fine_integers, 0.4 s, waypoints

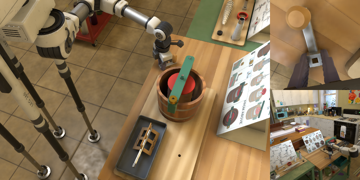R 615 235 14, 0 0 -100, 54 -84 0, 22. Camera 687 -621 987, -15 57 -81, 98 18 -5
61510,23455,1363,30125,8882,41,2229

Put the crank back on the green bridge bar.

61511,23406,3513,29988,9343,40,6
